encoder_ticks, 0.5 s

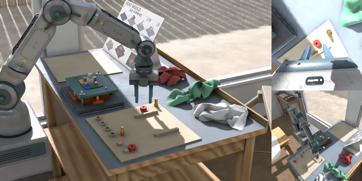R joints 27 29 13 96 -7 56 -73, 556 -160 906, -1 0 -100, 87 -49 -1, 42. Torso joints 428. Base. Camera -124 -1539 1674, 38 82 -43, 91 -42 0
2357,2374,2191,3143,1965,2689,1223,42,428,0,0,2048

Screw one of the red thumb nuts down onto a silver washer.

2352,2383,2188,3153,1960,2667,1230,42,428,0,0,2048
